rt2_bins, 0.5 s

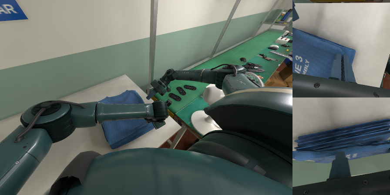R 488 -281 104, 1 79 -61, -100 0 -2, 0. L 337 -215 100, 37 -13 -92, -93 -3 -37, 3. Base. Head -30 46. Camera 99 -40 581, 60 -35 -72, -50 -87 0

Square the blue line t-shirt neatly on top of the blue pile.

0 128 128 128 128 128 128 254 119 126 132 128 120 130 242 128 128 128 128 128
